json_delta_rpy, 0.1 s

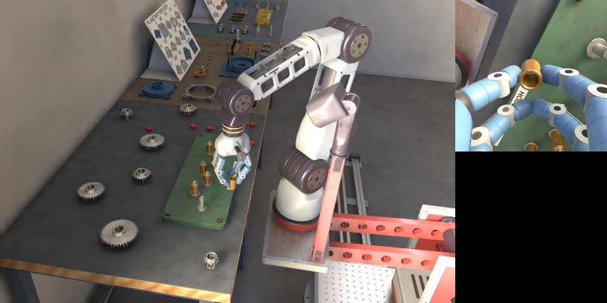R 532 190 90, 0 0 -100, 88 47 0, 15, tips 19 -15 146, 18 16 146, -18 6 143, -18 -6 143. Base. Camera 403 1161 826, 12 -82 -55, -99 -17 3

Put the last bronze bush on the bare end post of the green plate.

{"arm": {"position": {"x": 4.7, "y": 4.7, "z": 1.9}, "rotation": {"roll": 0.0, "pitch": 0.0, "yaw": 7.3}, "grip": 0.00}}
